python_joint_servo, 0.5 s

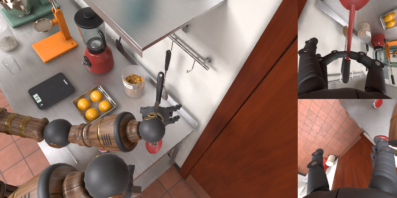R joints 109 -23 7 8 -115 -65, 666 39 503, 0 0 -100, 0 100 0, 126, tips 0 -75 145, 23 74 147, 0 74 147, -23 74 147. L joints 70 -2 48 -46 -108 -19, 748 377 355, 6 67 -74, -100 5 -4, 1, tips 0 12 129, 23 -80 145, 0 -7 131, -23 -81 144. Torso joints 872. Camera 733 -36 1140, -3 50 -86, 99 10 3
right.servo_j([1.902, -0.404, 0.131, 0.141, -2.004, -1.127])
right.gripper.move(0.126)
right.move_thumb(0.000, -0.075, 0.145)
right.move_index(0.023, 0.074, 0.147)
right.move_middle(0.000, 0.074, 0.147)
right.move_ring(-0.023, 0.074, 0.147)
left.servo_j([1.223, -0.027, 0.845, -0.798, -1.885, -0.339])
left.gripper.move(0.001)
left.move_thumb(0.000, 0.012, 0.129)
left.move_index(0.023, -0.080, 0.145)
left.move_middle(0.000, -0.007, 0.131)
left.move_ring(-0.023, -0.081, 0.144)
torso.move(0.872)

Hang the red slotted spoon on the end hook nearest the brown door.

right.servo_j([1.911, -0.404, 0.116, 0.144, -1.997, -1.127])
left.servo_j([1.470, 0.067, 0.618, -0.423, -1.862, -0.760])
left.gripper.move(0.000)
left.move_thumb(0.000, -0.002, 0.120)
left.move_index(0.023, -0.078, 0.145)
left.move_middle(0.000, 0.016, 0.112)
left.move_ring(-0.023, -0.078, 0.145)
